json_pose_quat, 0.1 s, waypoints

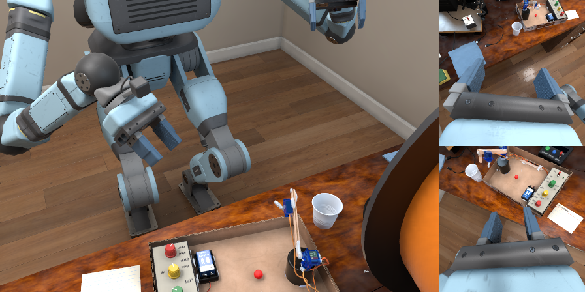R 650 -181 194, 66 41 -64, 51 -86 -2, 42. L 506 293 297, 72 -40 -57, -55 -82 -12, 94. Camera 1193 -316 640, -71 32 -63, 42 91 -1
{"right": {"position": [0.650, -0.181, 0.194], "rotation": [0.122, -0.873, -0.235, -0.409], "gripper": 0.042}, "left": {"position": [0.506, 0.293, 0.297], "rotation": [0.085, 0.840, -0.284, 0.455], "gripper": 0.094}}

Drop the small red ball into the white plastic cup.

{"right": {"position": [0.731, -0.141, 0.161], "rotation": [0.121, -0.873, -0.233, -0.410]}, "left": {"position": [0.507, 0.293, 0.297]}}
